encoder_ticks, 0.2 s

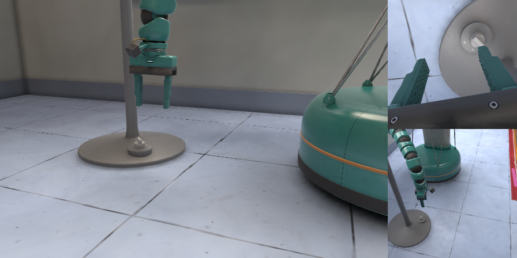R joints 13 35 -32 -9 14 -20 -54, 638 129 172, 5 3 -100, 99 14 5, 64. Torso joints 21. Camera 211 897 334, 36 -89 -26, -93 -38 0
2192,2444,1686,1950,2204,1821,1432,64,21

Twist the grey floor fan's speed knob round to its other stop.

2192,2444,1687,1950,2203,1820,1431,64,21
